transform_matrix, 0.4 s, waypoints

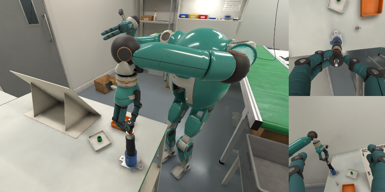R 459 -155 456, 77 62 -12, 57 -77 -29, 126, tips 0 -75 146, 12 74 147, -12 74 147. L 607 194 228, 1 0 -100, -94 -34 -1, 23, tips 0 22 145, 12 -16 146, -12 -20 147. Base. Camera 771 503 551, -50 -68 -53, -82 58 2
right matrix: 0.273 0.571 0.774 0.459 -0.161 -0.766 0.622 -0.155 0.948 -0.294 -0.117 0.456; gripper: 0.126; thumb: 0.000 -0.075 0.146; index: 0.012 0.074 0.147; middle: -0.012 0.074 0.147
left matrix: 0.338 -0.941 0.005 0.607 -0.941 -0.338 0.002 0.194 0.000 -0.006 -1.000 0.228; gripper: 0.023; thumb: 0.000 0.022 0.145; index: 0.012 -0.016 0.146; middle: -0.012 -0.020 0.147
base: 0.000 0.000 0.000

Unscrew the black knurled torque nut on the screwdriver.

right matrix: 0.273 0.571 0.774 0.459 -0.161 -0.767 0.622 -0.155 0.949 -0.294 -0.117 0.456
left matrix: 0.940 -0.340 0.003 0.607 -0.340 -0.940 0.004 0.195 0.002 -0.005 -1.000 0.228; gripper: 0.006; thumb: 0.000 0.011 0.141; index: 0.012 -0.008 0.143; middle: -0.012 -0.010 0.143
